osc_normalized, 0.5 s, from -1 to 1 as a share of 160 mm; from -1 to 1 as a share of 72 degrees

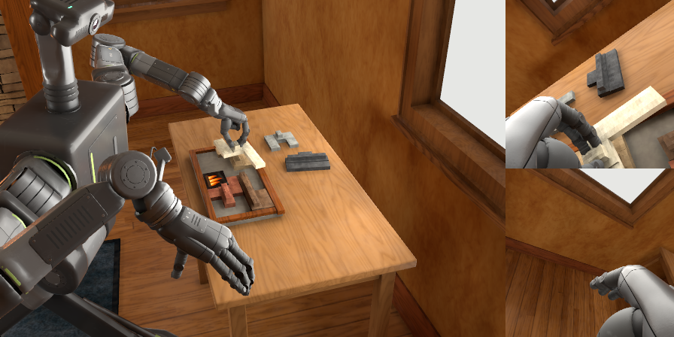R 409 -296 297, 0 -1 -100, 100 0 0, 96, tips 15 -12 123, 21 106 124, 4 106 125, -13 107 122, -28 104 102. L 296 468 99, 0 1 -100, -86 -52 0, 10, tips 15 -34 124, 23 -59 125, 5 -59 125, -10 -43 56, -22 -42 51. Base. Camera 602 -919 910, -15 83 -54, 99 15 -4

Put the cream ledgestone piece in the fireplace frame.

[0.000, 0.000, 0.000, 0.000, 0.000, 0.000, -1.00, 0.000, 0.000, 0.000, 0.000, 0.000, 0.000, 0.000, 0.000, 0.000, 0.000, 0.000, 0.000, 0.000, 0.000, 0.000, 0.094, -0.233, -0.140, -0.002, -0.001, -0.100, 1.00, -0.006, 0.001, 0.000, 0.000, 0.000, 0.000, 0.000, 0.000, 0.000, 0.000, 0.000, 0.000, 0.000, 0.000, 0.000, 0.000, 0.000, 0.000]
